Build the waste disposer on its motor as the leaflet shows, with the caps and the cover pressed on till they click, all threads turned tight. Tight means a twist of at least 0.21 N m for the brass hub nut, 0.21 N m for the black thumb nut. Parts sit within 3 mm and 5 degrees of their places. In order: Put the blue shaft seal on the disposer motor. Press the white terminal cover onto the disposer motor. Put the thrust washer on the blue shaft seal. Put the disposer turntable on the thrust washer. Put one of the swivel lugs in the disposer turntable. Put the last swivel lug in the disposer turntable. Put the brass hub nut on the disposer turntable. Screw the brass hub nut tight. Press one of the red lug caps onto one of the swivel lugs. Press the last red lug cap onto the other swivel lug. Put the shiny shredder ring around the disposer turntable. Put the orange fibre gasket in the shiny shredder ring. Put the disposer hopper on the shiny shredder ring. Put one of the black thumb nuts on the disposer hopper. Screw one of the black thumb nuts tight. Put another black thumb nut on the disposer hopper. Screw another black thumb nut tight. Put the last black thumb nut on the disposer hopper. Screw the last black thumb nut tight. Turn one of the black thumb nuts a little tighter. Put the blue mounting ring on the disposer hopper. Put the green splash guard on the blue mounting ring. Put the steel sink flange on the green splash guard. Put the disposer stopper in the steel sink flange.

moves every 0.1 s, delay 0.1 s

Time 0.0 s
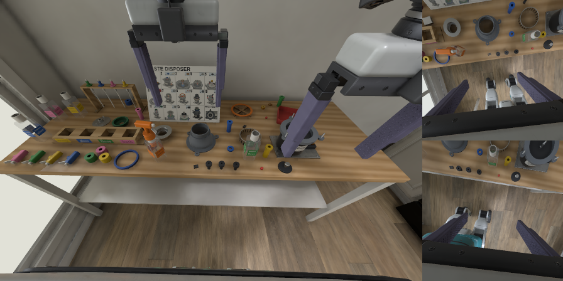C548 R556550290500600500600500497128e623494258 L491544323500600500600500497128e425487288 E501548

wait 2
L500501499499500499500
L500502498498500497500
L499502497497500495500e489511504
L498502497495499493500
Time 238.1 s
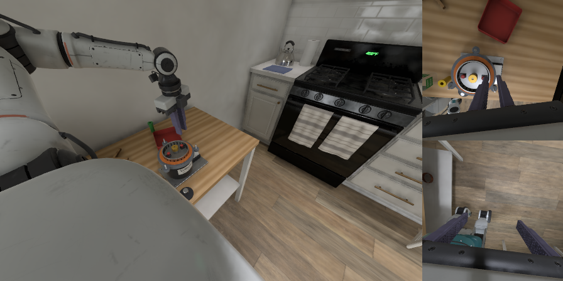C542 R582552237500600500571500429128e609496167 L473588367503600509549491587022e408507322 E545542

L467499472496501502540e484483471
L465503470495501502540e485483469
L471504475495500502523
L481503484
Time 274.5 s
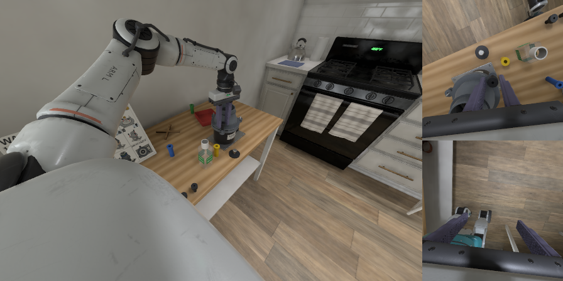C542 R582552237500600500571500429128e609496167 L518597390500600500420500440034e463511343 E545542

L500500500499448500500
L500500500499448500500
L500500500500447500500
L500500500500447500500e507491496
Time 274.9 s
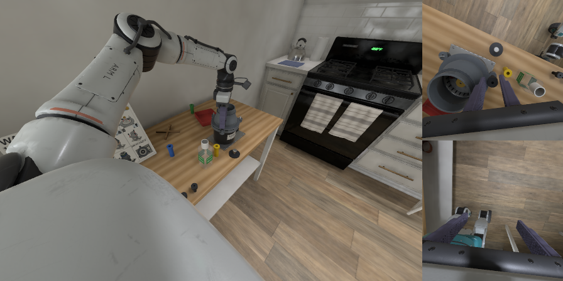C542 R582552237500600500571500429128e609496167 L518597390501600499478499403034e464509342 E545542

L500500500500448500500e504496499
L500500500500448500500
L499501500499448500500e499502501
L500500500499448500500
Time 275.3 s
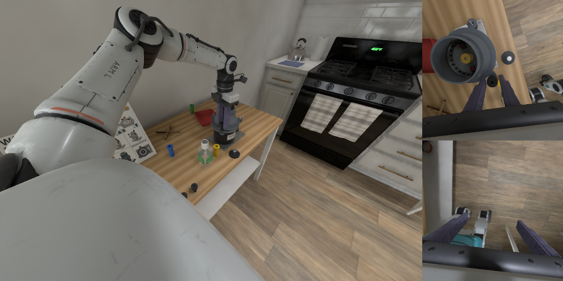C542 R582552237500600500571500429128e609496167 L518597390500600500563500422034e466507341 E545542

L500500500499447500500e500501500
L501499500500448500500
L499500500500448500500e500499500
L500500500500448500500e498502501
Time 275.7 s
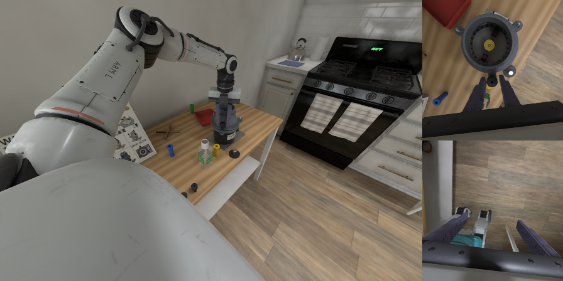C542 R582552237500600500571500429128e609496167 L518597390500600500598500481034e466507341 E545542

L500500500499447500500
L500500500499447500500e500501500
L500500500500448500500
L499501500500448500500e498501501
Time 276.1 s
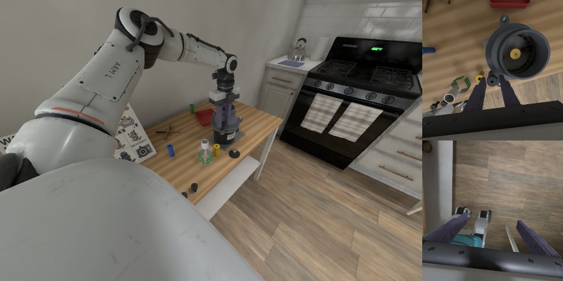C542 R582552237500600500571500429128e608496167 L518597390500600499575500566034e466507341 E545542

L500500500500448500500
L500500500500448500500e500500500
L501499500500448500500
L500500500500451500500e501499500
